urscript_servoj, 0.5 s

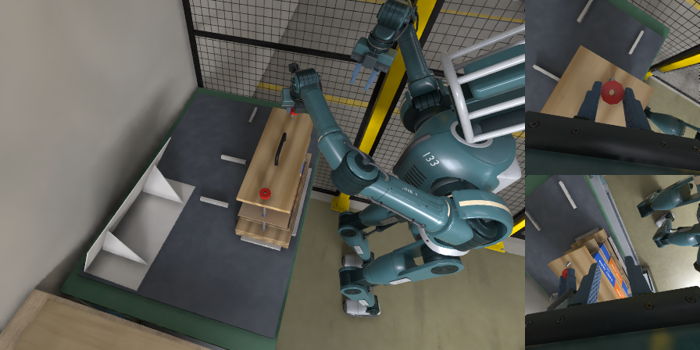R joints 144 48 -92 113 -47 109 1, 299 -194 429, 12 -4 -99, -92 36 -12, 36. L joints 109 -5 -89 61 -67 70 -13, 489 -186 306, 9 -47 -88, -99 -17 -1, 32. Torso joints 368. Base. Camera 500 631 985, 7 -60 -79, -99 -13 1
servoj([2.5206, 0.8459, -1.6130, 1.9671, -0.8271, 1.9060, 0.0247]) # right
rq_move(171) # right
servoj([1.8952, -0.0956, -1.5573, 1.0611, -1.1715, 1.2193, -0.2343]) # left
rq_move(180) # left
set_torso([0.368])
set_base([0.000, 0.000, 0.0000])

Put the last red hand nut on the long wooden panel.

servoj([2.5205, 0.8449, -1.6133, 1.9666, -0.8272, 1.9062, 0.0248]) # right
servoj([1.8754, -0.1534, -1.5623, 0.9946, -1.1808, 1.2022, -0.2492]) # left
rq_move(255) # left
set_base([0.000, 0.000, 0.0003])
